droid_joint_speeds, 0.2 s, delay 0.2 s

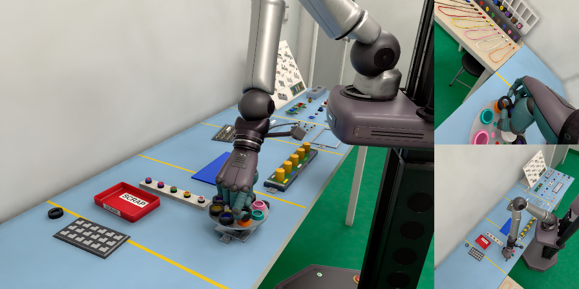R joints -13 50 28 119 -37 -13 -13, 344 334 78, 1 3 -100, 20 98 3, 18, tips 17 24 107, 17 68 108, 6 45 63, -10 43 56, -22 41 51. Torso joints 756. Base. Camera 278 955 517, 18 -90 -41, -98 -19 0

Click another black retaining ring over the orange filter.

[0.00, 0.01, -0.01, 0.00, -0.01, -0.01, -0.01, 0.97, 0.000, 0.000, 0.000, 0.000, 0.000, 0.000, 0.000, 0.000, 0.000, 0.000, 0.000, 0.000, 0.000, 0.000, 0.000, 0.000, 0.000, 0.000, 0.00]
